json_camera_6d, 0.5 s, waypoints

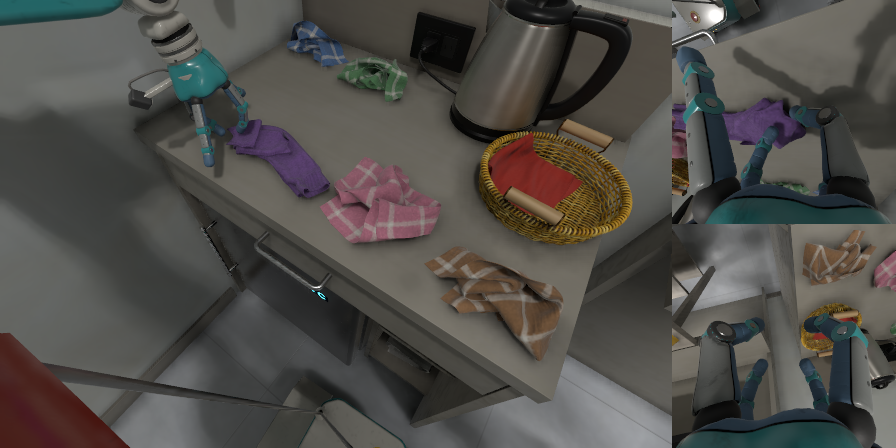R 317 51 185, 11 28 95, 2 -96 28, 59, tips 0 -36 123, 37 0 123, 0 36 123, -37 0 123. L -183 -164 547, 24 58 78, -97 7 25, 22, tips 0 18 123, 92 0 112, 0 -18 123, -92 0 112. Base. Head 31 54. Camera 514, 0 -58 -81
{"right": {"position": [0.317, 0.051, 0.185], "rotation": [-0.994, 0.013, 0.107, 0.018, -0.960, 0.280], "gripper": 0.059, "thumb": [0.000, -0.036, 0.123], "index": [0.037, 0.000, 0.123], "middle": [0.000, 0.036, 0.123], "ring": [-0.037, 0.000, 0.123]}, "left": {"position": [-0.183, -0.164, 0.547], "rotation": [-0.094, 0.810, -0.579, -0.966, 0.066, 0.248], "gripper": 0.022, "thumb": [0.000, 0.018, 0.123], "index": [0.092, 0.000, 0.112], "middle": [0.000, -0.018, 0.123], "ring": [-0.092, 0.000, 0.112]}, "base": [0.000, 0.000, 0.000], "head": [0.548, 0.951]}

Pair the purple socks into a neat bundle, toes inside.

{"right": {"position": [0.317, 0.051, 0.185], "rotation": [-0.994, 0.018, 0.106, 0.013, -0.960, 0.280], "gripper": 0.059, "thumb": [0.000, -0.036, 0.123], "index": [0.037, 0.000, 0.123], "middle": [0.000, 0.036, 0.123], "ring": [-0.037, 0.000, 0.123]}, "left": {"position": [-0.182, -0.159, 0.554], "rotation": [-0.086, 0.812, -0.578, -0.967, 0.071, 0.244], "gripper": 0.022, "thumb": [0.000, 0.018, 0.124], "index": [0.096, 0.000, 0.109], "middle": [0.000, -0.018, 0.123], "ring": [-0.095, 0.000, 0.109]}, "base": [-0.001, 0.000, 0.000], "head": [0.548, 0.951]}
